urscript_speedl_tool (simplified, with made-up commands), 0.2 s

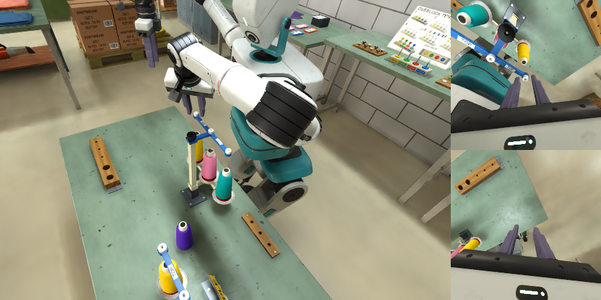R -263 451 952, 0 100 0, 8 0 100, 40. L -66 464 646, 5 92 39, -99 -2 16, 31. Base. Camera 1499, 4 70 71, 100 -6 0

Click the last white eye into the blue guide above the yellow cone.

right: speedl(in_tool([0.000, 0.000, 0.000, 0.00, 0.00, 0.00]), a=5)
right: rq_move(175)
left: speedl(in_tool([-0.038, -0.009, -0.103, 0.00, 0.00, 0.00]), a=5)
left: rq_move(193)
set_base([0.000, 0.000, 0.00])
